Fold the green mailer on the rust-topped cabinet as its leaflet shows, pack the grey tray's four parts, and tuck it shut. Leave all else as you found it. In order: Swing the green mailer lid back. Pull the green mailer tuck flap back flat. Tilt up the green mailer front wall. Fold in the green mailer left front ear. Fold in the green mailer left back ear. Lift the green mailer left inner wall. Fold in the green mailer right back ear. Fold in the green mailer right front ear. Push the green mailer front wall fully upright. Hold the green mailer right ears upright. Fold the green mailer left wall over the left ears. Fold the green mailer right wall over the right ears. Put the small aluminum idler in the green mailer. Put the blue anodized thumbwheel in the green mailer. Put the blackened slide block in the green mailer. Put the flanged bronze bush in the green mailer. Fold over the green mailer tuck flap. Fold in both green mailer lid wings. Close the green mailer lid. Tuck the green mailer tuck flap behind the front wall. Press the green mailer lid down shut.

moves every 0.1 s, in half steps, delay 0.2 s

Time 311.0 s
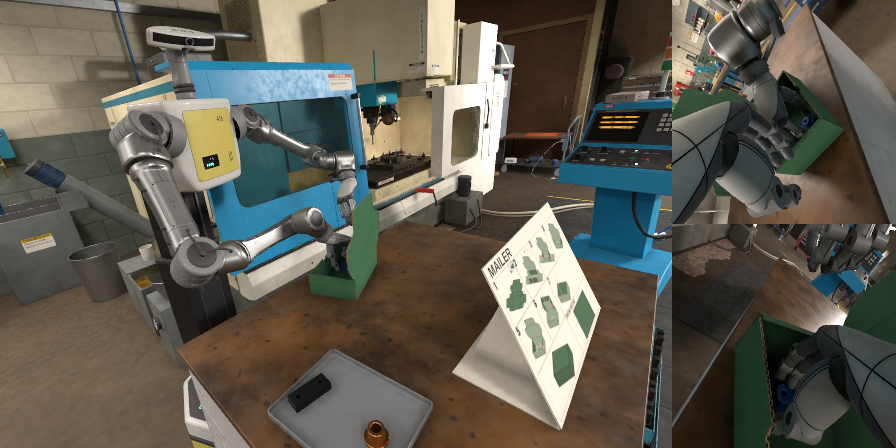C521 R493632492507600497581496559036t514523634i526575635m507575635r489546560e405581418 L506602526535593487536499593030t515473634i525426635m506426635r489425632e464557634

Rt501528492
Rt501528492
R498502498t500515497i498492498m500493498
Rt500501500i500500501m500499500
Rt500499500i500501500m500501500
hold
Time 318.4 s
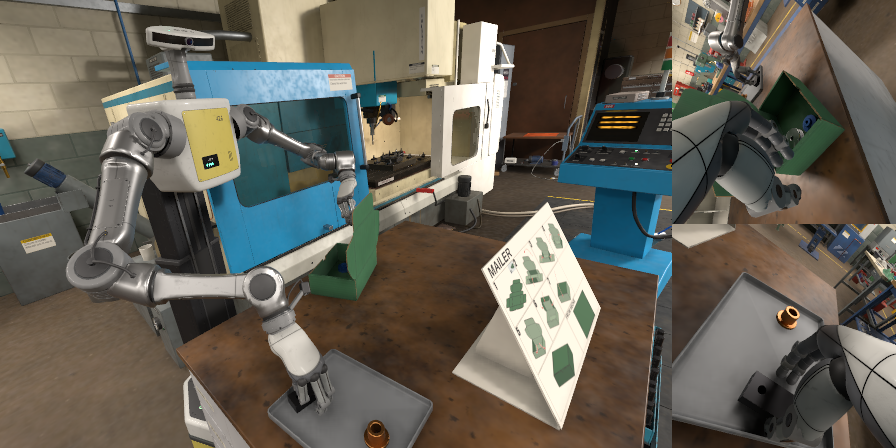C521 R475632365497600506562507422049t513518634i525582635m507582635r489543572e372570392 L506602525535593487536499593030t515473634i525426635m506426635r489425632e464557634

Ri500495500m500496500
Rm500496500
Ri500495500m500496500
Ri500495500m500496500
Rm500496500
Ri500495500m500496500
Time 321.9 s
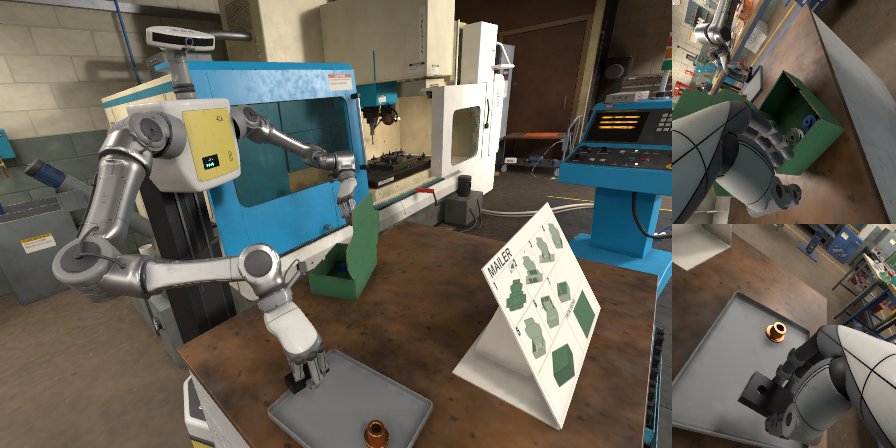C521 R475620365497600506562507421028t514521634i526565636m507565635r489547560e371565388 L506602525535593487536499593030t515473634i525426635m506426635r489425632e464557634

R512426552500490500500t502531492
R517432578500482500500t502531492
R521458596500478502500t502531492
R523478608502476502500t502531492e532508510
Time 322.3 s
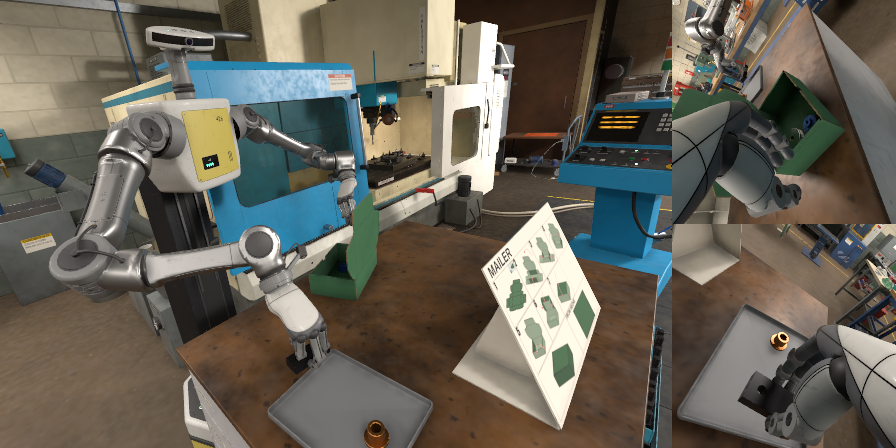C521 R476613370497600506564506423028t514521634i526565636m507565635r489547560e371563387 L506602525535593487536499593030t515473634i525426635m506426635r489425632e464557634

R525486610502476500500t502531492e534512512
R521490612502476500500t502531492e534516516
R513492612500476500500t502531492e532518520
R495492614500476500500t502531492e520518520
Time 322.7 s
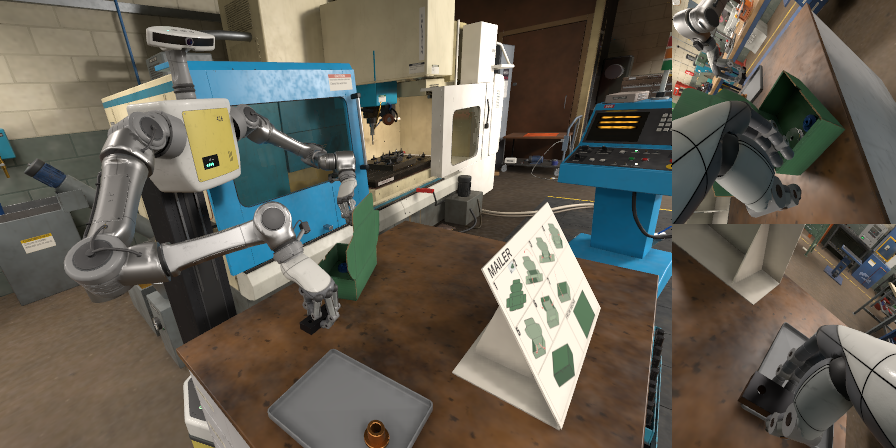C521 R481607394496600505577507437028t514521634i526565636m507565635r489547560e376565389 L506602525535593487536499593030t515473634i525426635m506426635r489425632e464557634

R477494612502476500500t501531492e508520518
R469496612502476500500t501531492e504522518
R471498608502478500500t501531492e510522520
R483500610502478502500t501531492 L498498500
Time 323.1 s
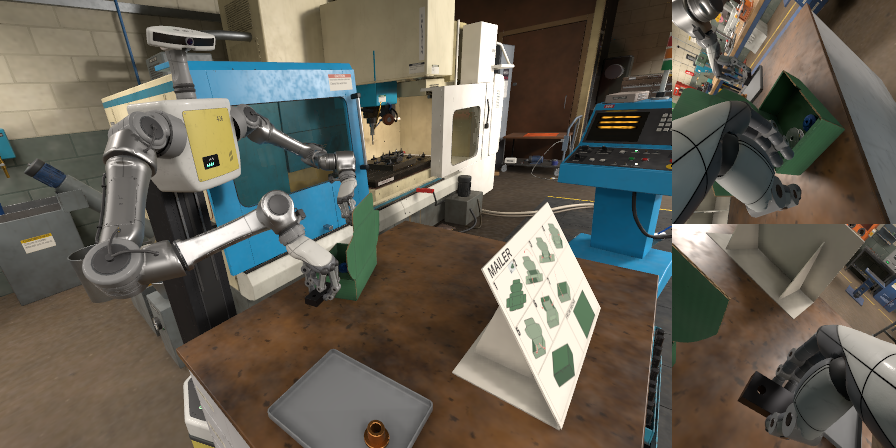C521 R480606418495600504587506451028t514521634i526565636m507565635r489547560e379569392 L506602525535593487536499593030t515473634i525426635m506426635r489425632e464557634

R497500610502478502500t501531492
R515500610502476502500t501531492
R527500610500476500500t501531492
R529500610500478500500t501531492e570516546
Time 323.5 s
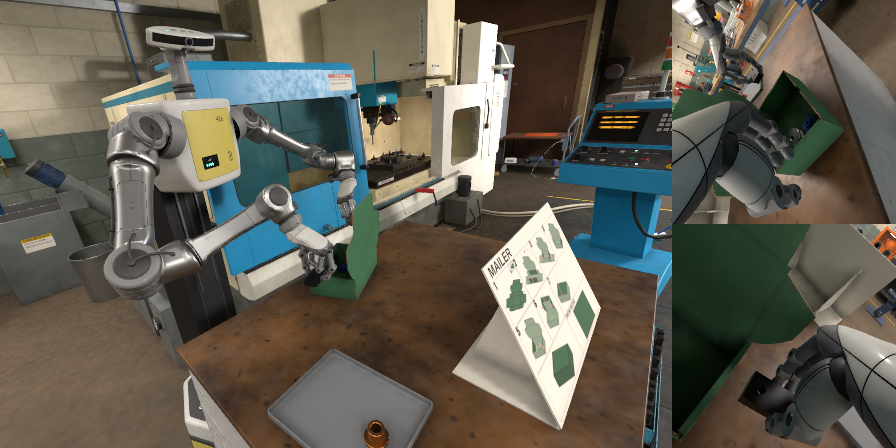C521 R477607438494600503593507463028t514521634i526565636m507565635r489547560e383574398 L506602525535593487536499593030t515473634i525426635m506426635r489425632e464557634

R529504606502480500500t501531492e566514548
R527526594502486500500t501531492e554518552
R523552578502492500500t501531492e534526554
R514580544t501531492e504528540
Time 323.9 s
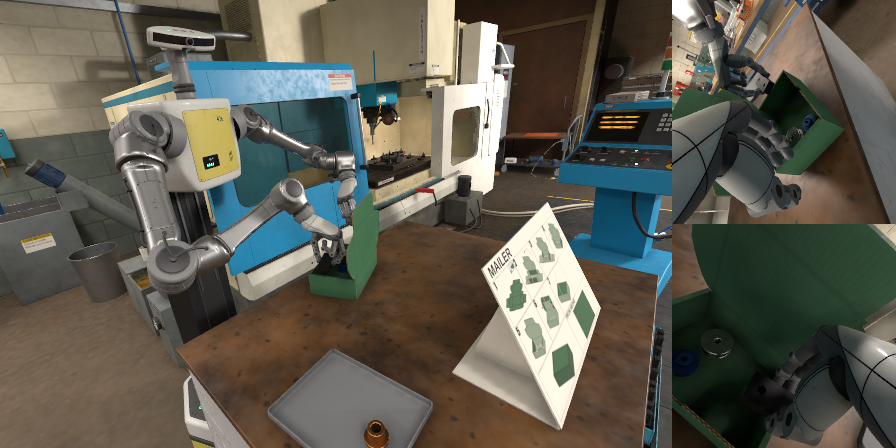C521 R484608463493600502598507480028t514521634i526565636m507565635r489547560e396578408 L506602525535593487536499593030t515473634i525426635m506426635r489425632e464557634

R504592514t501531492e482524524
R496574498t501531492e476518512
R494546496t501531492e484510506
R496528496t501531492
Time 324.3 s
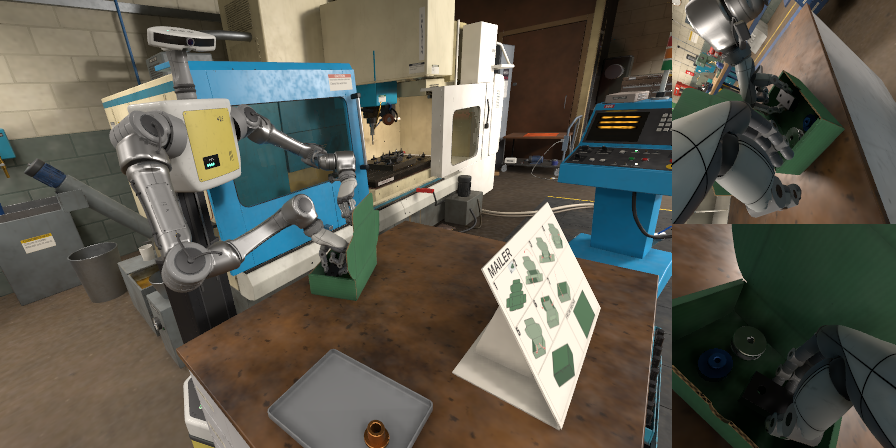C521 R487623472493600502598508482028t514521634i526565636m507565635r489547560e399584417 L506602526535593487536499593030t515473634i525426635m506426635r489425632e464557634

R498522498t501531491
R498514498t501531491
Rt501531492
Rt501531491
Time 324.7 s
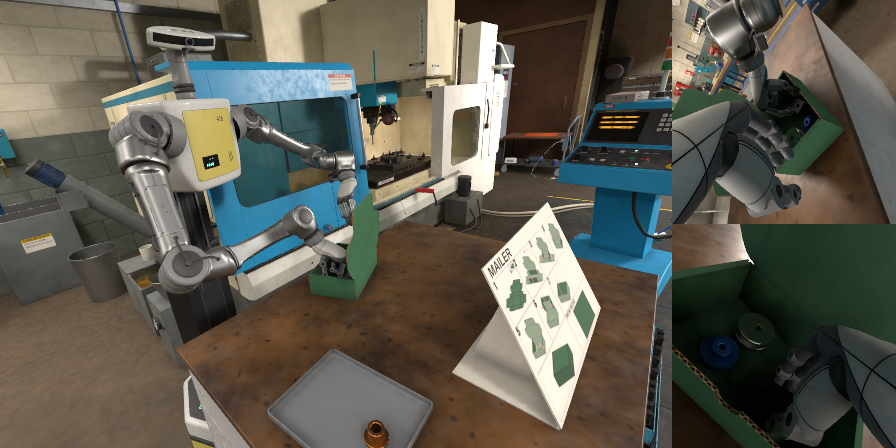C521 R487632471493600503598507482028t514521634i526565636m507565635r489547560e396586418 L506602526535593487536499593030t515473634i525426635m506426635r489425632e464557634

Rt501531491m499487494
R496502498t500524495i498488496m499490496
Rt500508499i499496499m500497499
Rt500499500i500501500m501500500
Rm500501500
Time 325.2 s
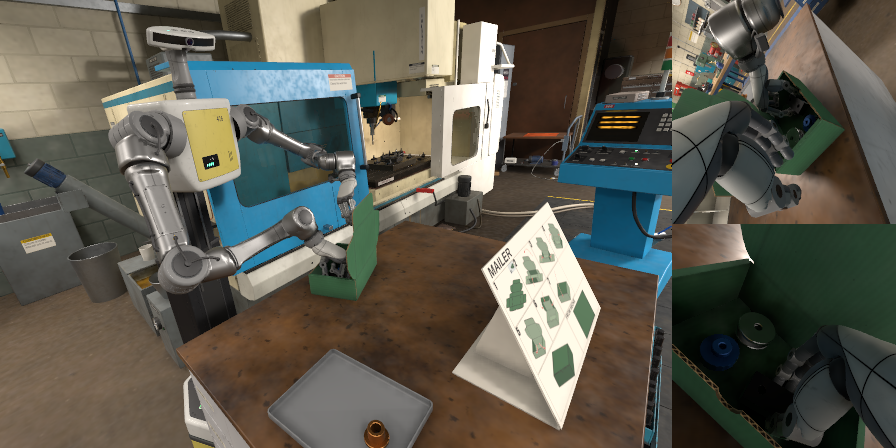C521 R487632471494600503598507482028t514520634i526565636m507565635r489547560e396586418 L506602526535593487536499593030t515473634i525426635m506426635r489425632e464557634

Ri500501500
Rt500500499i500502500m500501500
Rt500498499i500504500m500503499
Rt499496500i500510500m500510500r500499503
R498500500t499496500i500518500m500514500r500499505
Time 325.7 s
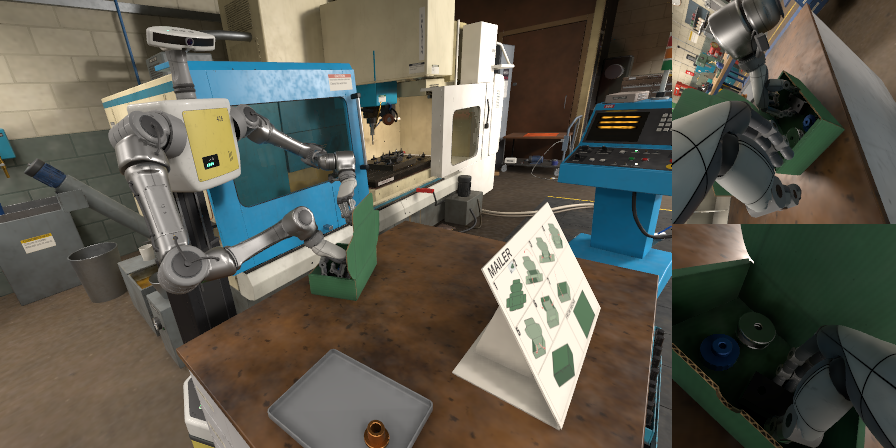C521 R487632471494600503598507482033t513518634i526566636m507567635r489547560e396586418 L506602526535593487536499593030t515473634i525426635m506426635r489425632e464557634

Rt500499500i500520499r500499506
Rt500502500i500516499m500508500r500499506
Rt501504500i500510499r500498505
Rt501504500i500504500m500504501r500498504
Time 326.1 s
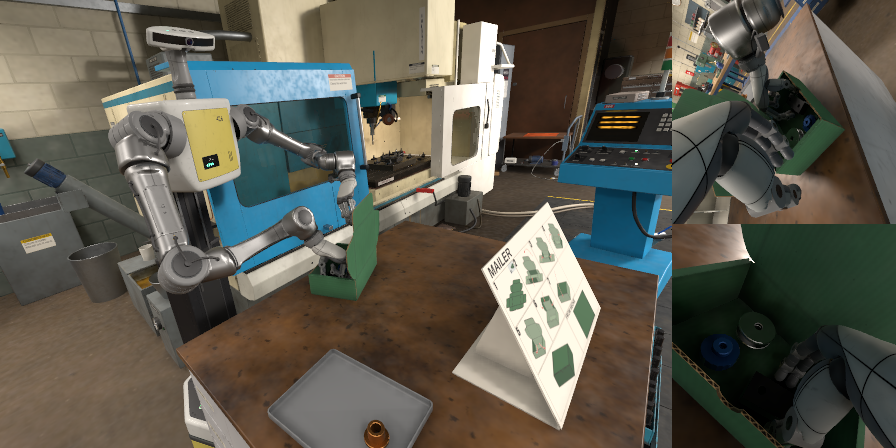C521 R487632471493600503598507482050t513514634i525581635m507579635r489546565e396586418 L506602526535593487536499593030t515473634i525426635m506426635r489425632e464557634

Rt501504500i500500501
Ri500498501
Rt500503500i500496501
R498502498i500495501m500502501
Rt501504500i500494500m500501501
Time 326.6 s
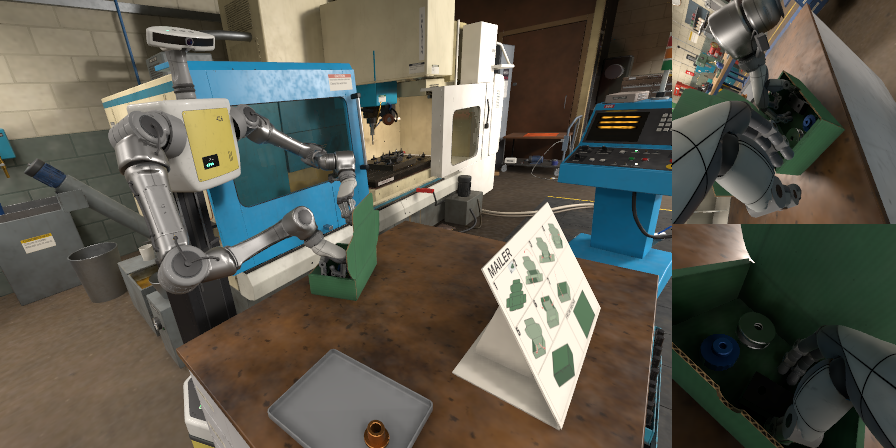C521 R487632471494600503598507482051t513518634i525588635m507582635r489543571e396586418 L506602526535593487536499593030t515473634i525426635m506426635r489425632e464557634

Ri500493500
Ri500493500m500500501
Ri500497500
Rt500503500m500499501
Ri500501500
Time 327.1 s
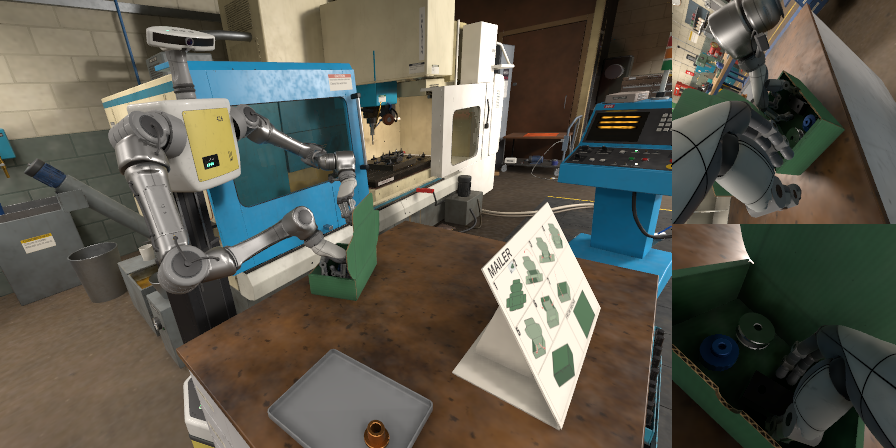C521 R487632471494600503598507482046t514520634i526582635m507583635r489543571e396586418 L506602526535593487536499593030t515473634i525426635m506426635r489425632e464557634

Ri500501500m500498501
R496498500
R496476500
R498446500m500498500
R500416498500500500500t500501500m500499499
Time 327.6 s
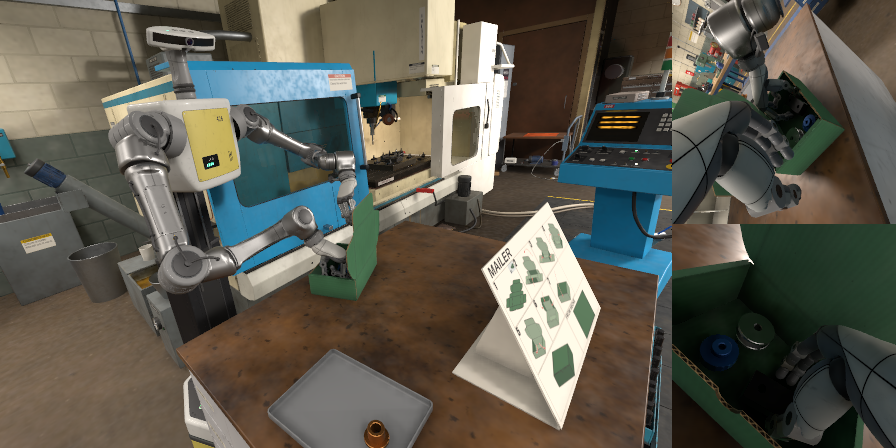C521 R487631471493600502598507482044t514521634i526581635m507582636r489543571e396586418 L506602526535593487536499593030t515473634i525426635m506426635r489425632e464557634

R496404496t500499500m500500499e532472480
R482408476
R470420448
R465452420496500500500t500499500
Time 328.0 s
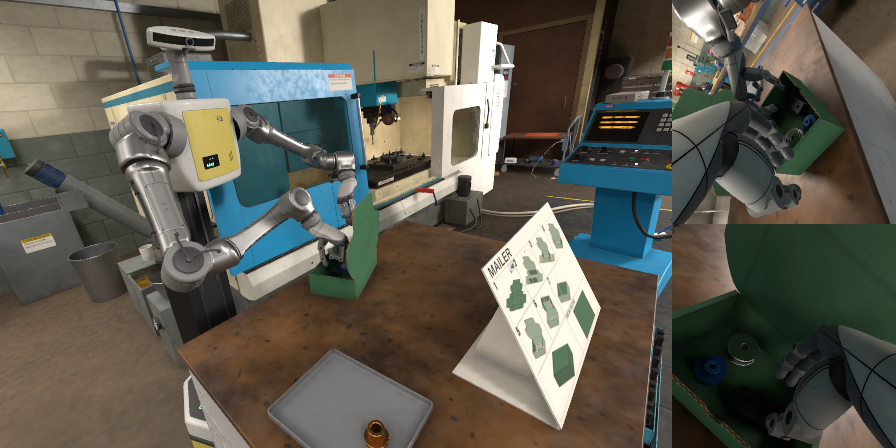C521 R487617471494600503598506482042t514522634i526581635m507580636r489543571e399582416 L506602526535593487536499593030t515473634i525426635m506426635r489425632e464557634

R467482404494500500500
R471498398494500500500
R473498398494500500500e442462440
R475498400494500500500e444458442
